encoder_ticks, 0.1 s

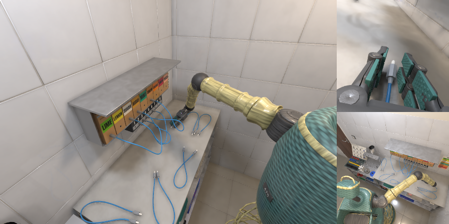R joints 99 48 -29 68 -99 93 -156, 587 -761 30, 60 70 -38, 76 -65 0, 29. Torso joints 784. Base. Camera 501 319 919, 10 -81 -57, -99 -10 -2
3171,2597,1722,2825,925,3111,271,29,784,0,0,2048

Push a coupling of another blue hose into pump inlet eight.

3174,2598,1719,2823,924,3113,274,26,783,0,0,2048
